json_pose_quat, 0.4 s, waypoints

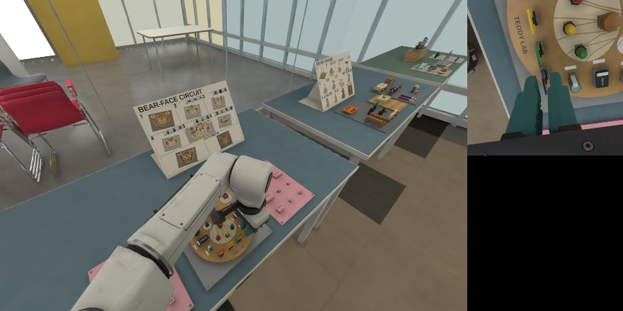R 681 -51 67, 0 0 -100, 100 0 0, 13. Base. Camera 507 143 585, 57 -47 -67, -63 -78 0
{"arm": {"position": [0.681, -0.051, 0.067], "rotation": [0.000, -0.706, -0.708, 0.001], "gripper": 0.013}, "base": [0.000, 0.000, 0.000]}

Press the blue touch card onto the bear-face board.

{"arm": {"position": [0.686, -0.039, 0.135], "gripper": 0.052}}
